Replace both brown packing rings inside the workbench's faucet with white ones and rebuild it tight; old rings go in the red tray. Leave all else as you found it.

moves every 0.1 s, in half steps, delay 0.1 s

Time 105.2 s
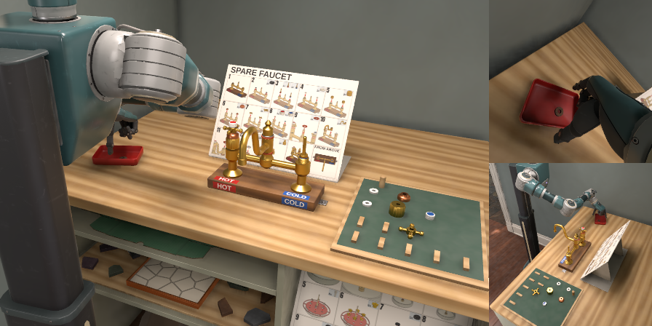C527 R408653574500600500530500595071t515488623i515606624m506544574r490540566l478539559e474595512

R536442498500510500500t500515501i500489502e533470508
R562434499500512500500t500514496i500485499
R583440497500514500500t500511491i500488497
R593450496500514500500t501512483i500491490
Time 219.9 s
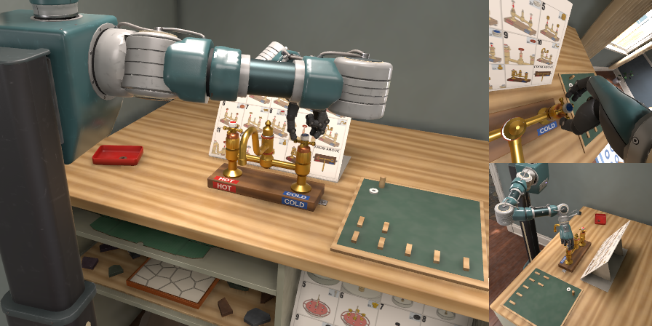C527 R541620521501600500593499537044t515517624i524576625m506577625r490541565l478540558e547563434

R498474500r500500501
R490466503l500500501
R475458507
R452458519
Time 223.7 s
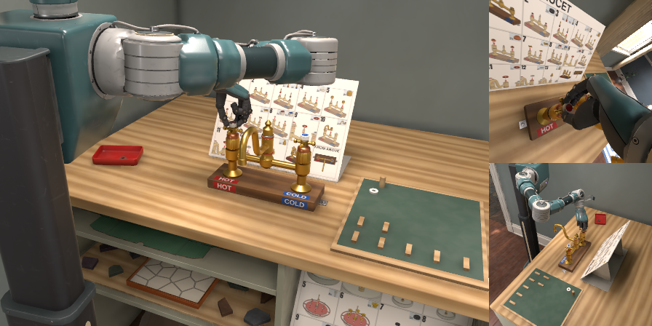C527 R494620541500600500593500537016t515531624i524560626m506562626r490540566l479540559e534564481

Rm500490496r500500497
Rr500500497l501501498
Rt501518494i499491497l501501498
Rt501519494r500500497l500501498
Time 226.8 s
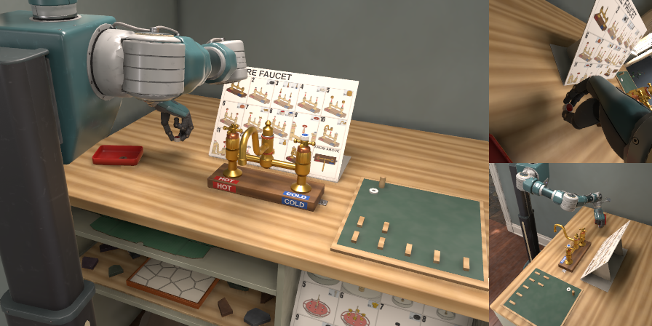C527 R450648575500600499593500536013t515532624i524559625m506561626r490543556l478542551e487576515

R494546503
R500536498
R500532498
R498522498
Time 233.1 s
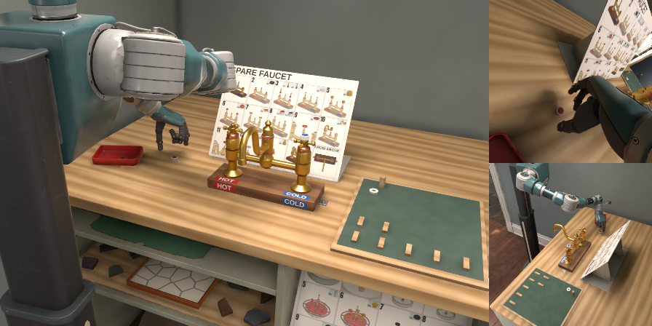C527 R448654577501600500593499537060t515497625i519599626m505545590r490540566l479539560e483581515

Rt500491498m501498487
Rm501500495
hold
R503492494t500504501i500496501m500500498
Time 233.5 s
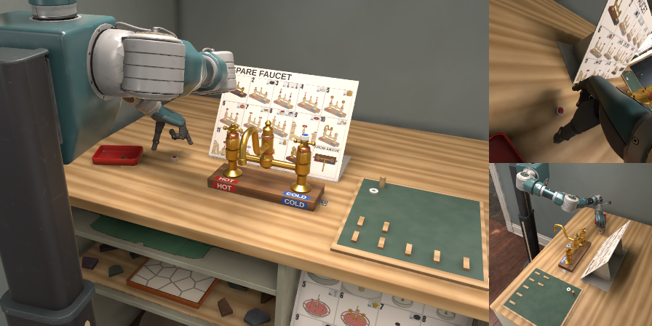C527 R448654577501600500593499536071t515488623i515603625m506544575r490540566l479539560e483581515

R509472489t500510501i500491501
R522452480t500515501i500489500e541466496
R542438466t500513500
R557434454t500511500i500497498
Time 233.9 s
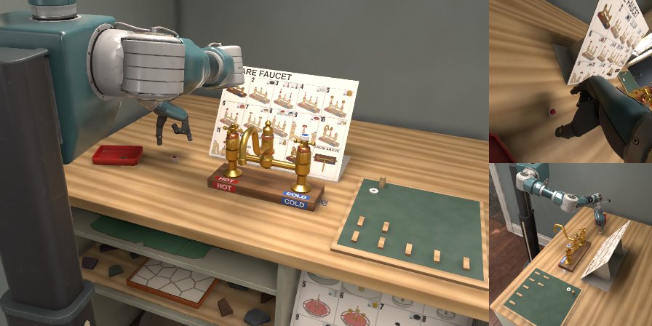C527 R453645573501600501593499537049t515503624i515590626m506544575r490540566l479539560e492575514

R566436447498500502500t500512500i500494499
R568440445t500513500i500489500
R568442445t500511500i500488500e581460456
R568446445t500509500i500488500
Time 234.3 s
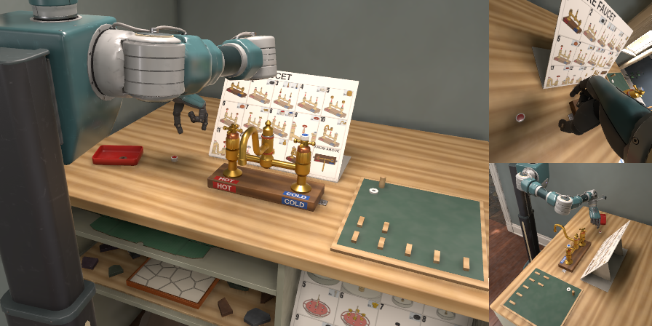C527 R466634563500600500593500537033t515515624i515582625m506544575r490540566l479539560e506570508

R570448443t500501500i500496500
R573450441t500497500
R573452441t500501500i500497500
R570456443t500507499i500492499m500500499r500500499l500500499e564468428
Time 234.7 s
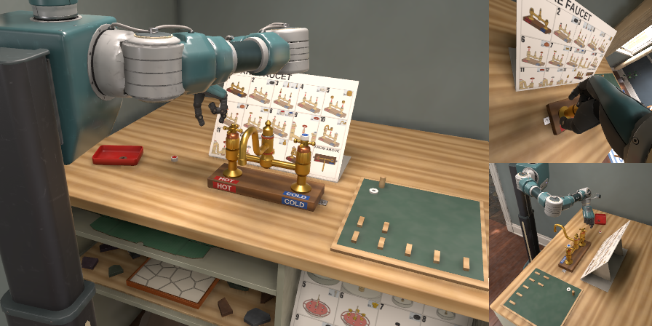C527 R483622549500600500593500537026t515518625i515575625m506543574r490540566l479539560e526561492

R566468447t500501500i500499500m500500499r499500500l499500500
R551488457t500503500i500498500m500501500r499500500l499500500
R525518476t501511498i501490498m500500499r500500498l500500499
R505536492t500502500i500498500m500500501r501500500l501500500
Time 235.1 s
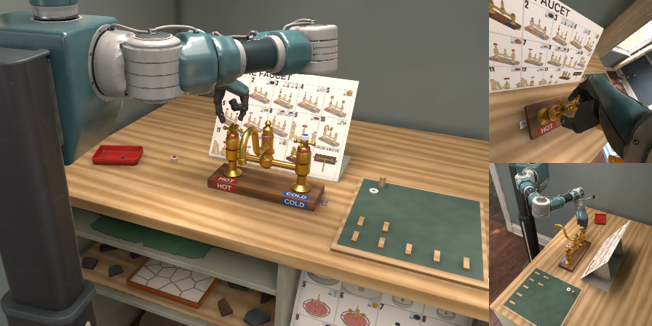C527 R495619540500600500593500537017t515525624i516569625m506544574r490540566l478539559e535559481

R496534500t500498500i499502500
R496522500500500500500i499506501m500500501r500500501
hold
R498502498
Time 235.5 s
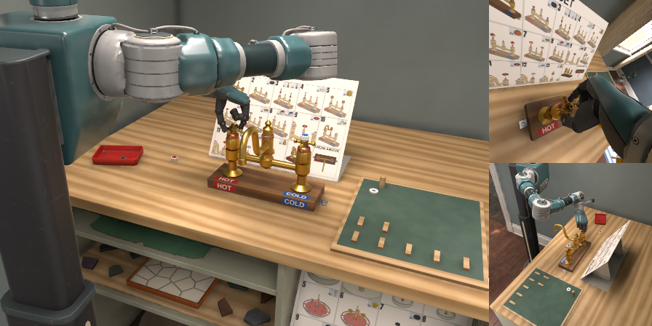C527 R495624541500600500593500537019t515523624i515571625m506544574r490540566l479539559e534561481

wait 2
Rt500504500i500496500
Rt500505500
Ri500496500
Rt500504500i500496500
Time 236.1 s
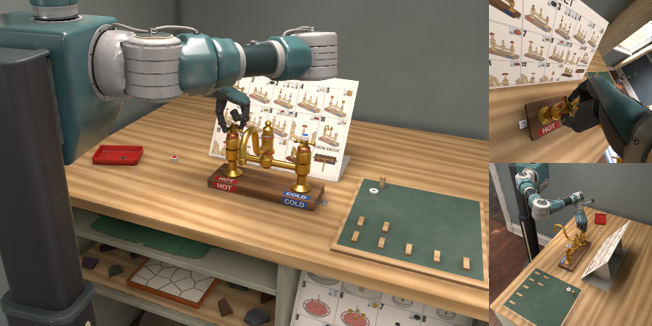C527 R495625541500600500593500537015t515526624i515568625m506543574r490540566l479539559e534562481

Ri500496500
Rt500503500i500496500
Rt500503500i500495500
Rt500499500i500495500
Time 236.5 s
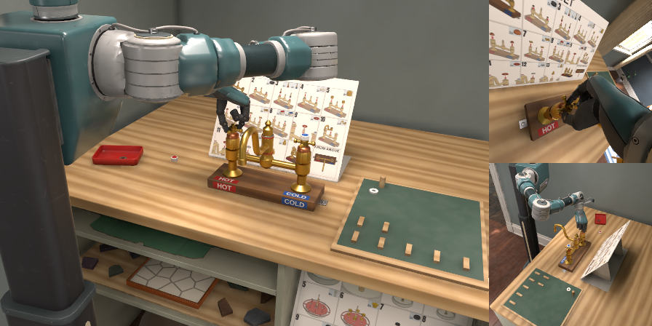C527 R495625541500600500593500537009t515529624i515564625m506543574r490540566l479539559e534562481

Rt500501499i500498499
Rt501506498i501494498m500500498r500500498l500500499
Rt501511497i501492497m500500497r500500497l501500497
Rm500500497
Rm500500497r500500497l501501497
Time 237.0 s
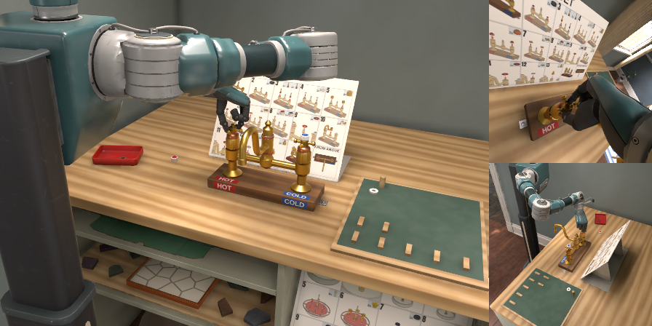C527 R495625541500600500593500537008t515530624i515562625m506544571r490540563l479539557e534562481

Rm500500497r500500497
Rm500500497l500500498
Rm500500497r500500497l500500498
hold
R496496498m500500497r500501497l500501498
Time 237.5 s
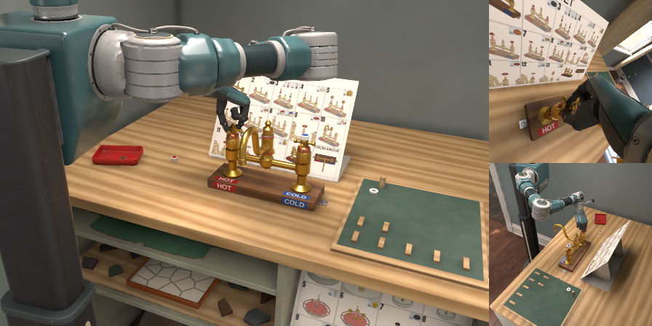C527 R495625541500600500593500537008t515530624i515562625m506544567r490540559l479540554e534562481

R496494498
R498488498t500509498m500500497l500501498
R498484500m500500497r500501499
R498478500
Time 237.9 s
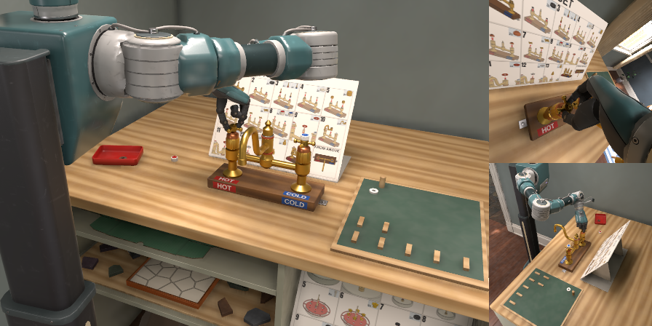C527 R495623541500600500593500537008t515531624i515562625m507544564r490541557l478541552e534561481

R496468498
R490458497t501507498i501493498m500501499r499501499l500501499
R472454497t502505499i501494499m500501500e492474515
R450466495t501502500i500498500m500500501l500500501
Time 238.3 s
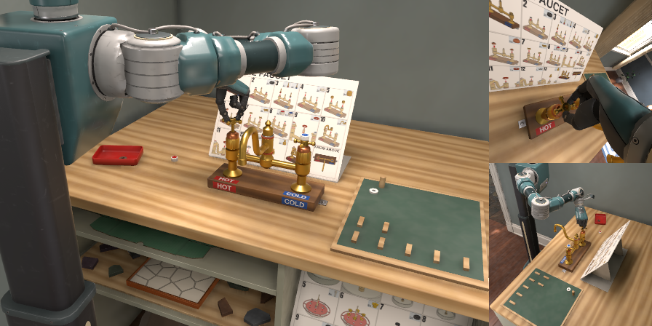C527 R492615540500600500593500537002t515534623i516558624m507545562r490542556l478542551e534557482

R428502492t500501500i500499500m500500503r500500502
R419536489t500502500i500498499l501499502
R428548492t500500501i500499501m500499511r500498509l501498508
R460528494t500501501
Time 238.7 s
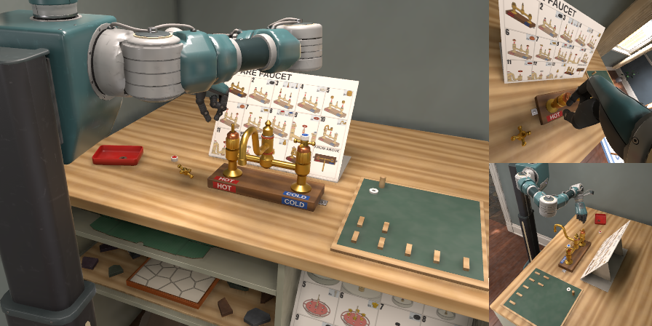C527 R477619539500600500593500537000t515536623i516557624m507544567r490541560l479540554e526561493

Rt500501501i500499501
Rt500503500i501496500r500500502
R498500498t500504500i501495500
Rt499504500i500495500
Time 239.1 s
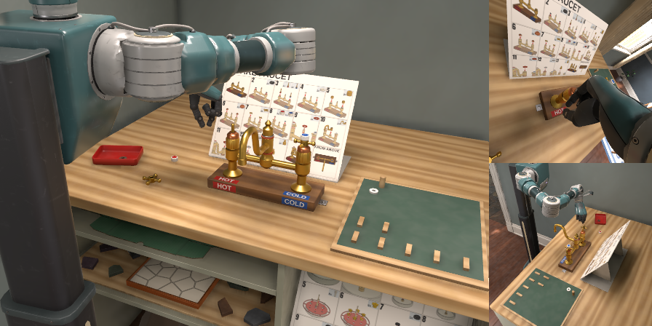C527 R476621539500600500593500537000t515538624i517554626m507543574r490540566l479539560e525562493

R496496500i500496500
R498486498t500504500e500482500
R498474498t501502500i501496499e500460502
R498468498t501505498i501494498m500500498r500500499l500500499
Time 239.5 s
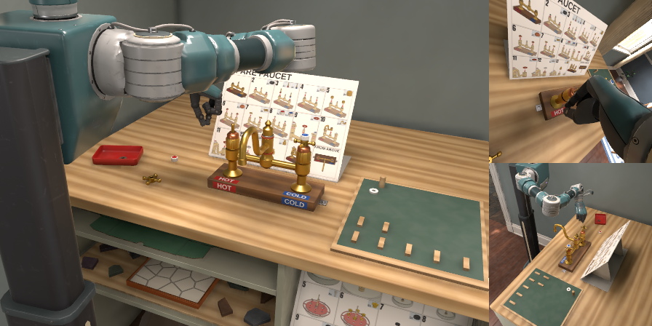C527 R476618539500600500593500537000t515540625i517552626m507543575r490540566l479539560e525558494

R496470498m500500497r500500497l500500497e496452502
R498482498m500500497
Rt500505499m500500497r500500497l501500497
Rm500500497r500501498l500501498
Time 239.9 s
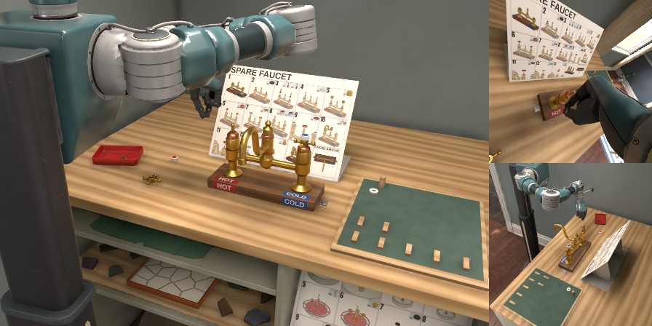C527 R476614538500600500593500537000t515540624i517551625m507543570r490540562l479539556e525552494

Rr500501498
Ri501496499
Rt500498500i500505501m499499503
Rt500481503i500523504m499501521r500500501
Rt500470503i503538503m498526548r500500502l501500501
Rt501459499i503549497m500551550l500500502
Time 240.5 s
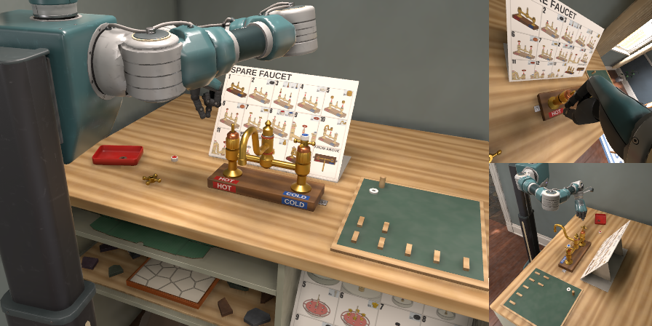C527 R476614539500600500593500537008t515530627i517563628m506542583r490541561l478540555e525552494

Rt501466496i505534496m501559531r500500502
Rt500476495i505518496r500500502l500500502
Ri504509497m501518500r500500502
Rr500500502
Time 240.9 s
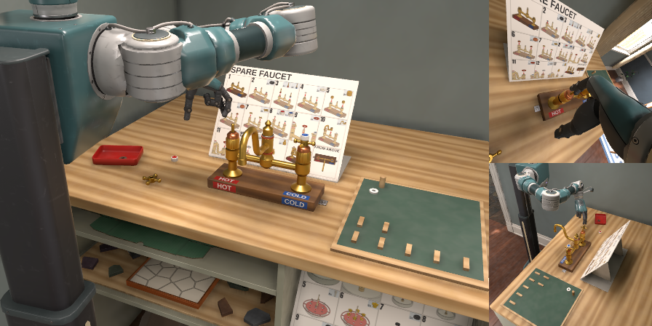C527 R476614539500600500593500537093t516492624i522601626m506600626r490541564l478540557e525552494

Rt500499500l500499501
Rm500501500
hold
Rl501500501
R500498500t500507502i500500499m500497500
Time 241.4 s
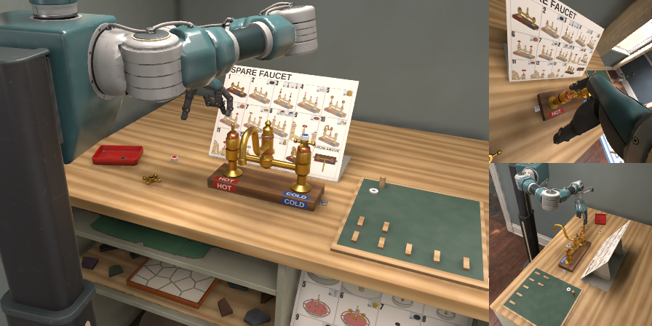C527 R476614539500600500593500537096t515488623i524602626m506606625r490541566l478539559e525552494

R512490501t500513501i500494500m500492500e505480490
R528484503t500515501i500491500m500488500e512464479
R552490503t500511500m500488500e526474463
R568502505t500510500i500492499m500488500
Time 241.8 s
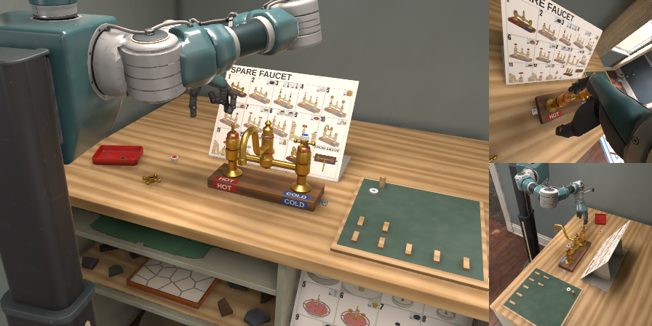C527 R483612540500600500593500537075t515503625i523592626m506594625r490541566l479539560e528547489

R568518505t500512500i500491499m500488500
R552532505t500511500i500490500m500488500
R526542503t500503500i500495500m500495500
R506548501t500502500i500495500m500495500
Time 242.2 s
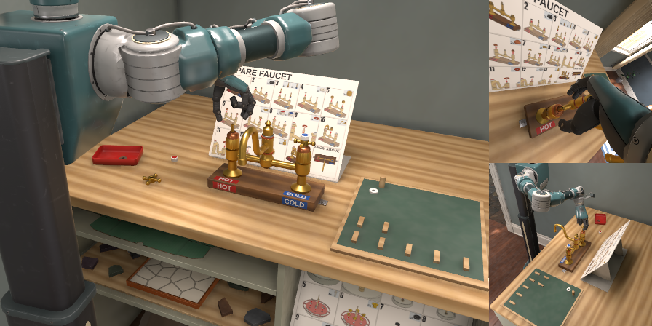C527 R494618541499600500593501537052t515515625i523582626m506581625r490541566l479539560e533550482

R496548498t500498500i501500500m500499500e500520504
R496544498t500504500i500498500m500497500r500500499l500500499e497518506
R498532498t500501500i500498500r500499500l500499500e498512504
R498520498t500502500
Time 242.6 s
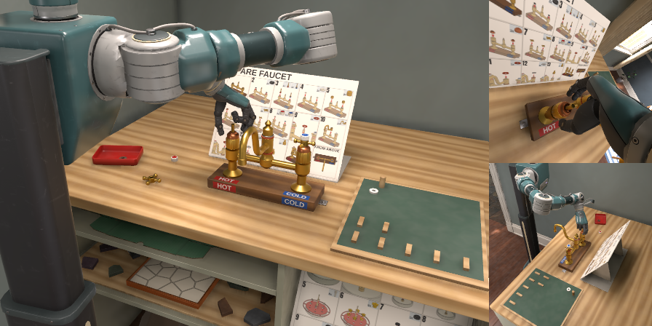C527 R494627541500600500593500537049t515515625i524580626m506579625r490541565l479539559e533553484

Rt500507499i500495500m500496499r500500499l500500499
Rt500500499i500499500m500499500r500500501l500501500
Rt500499500r500500501
Ri500501500m500502500r500500501l500500501
Rt500502500i500497500m500497500
